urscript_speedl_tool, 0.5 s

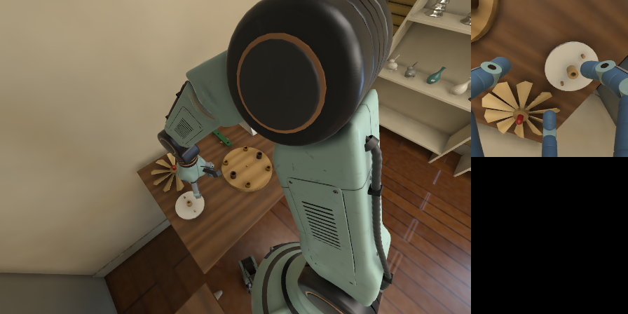R -140 571 290, 1 100 0, -75 1 -67, 82, tips 0 -55 147, 40 23 147, -40 23 147. Base. Camera 725, 0 81 58, 100 0 0

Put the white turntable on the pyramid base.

speedl(in_tool([-0.018, 0.108, 0.113, 0.01, 0.02, -0.34]), a=5)
rq_move(169)
set_thumb([0.000, 0.035, 0.000])
set_index([-0.017, -0.011, 0.000])
set_middle([0.017, -0.011, 0.000])
set_base([0.000, 0.000, 0.000])
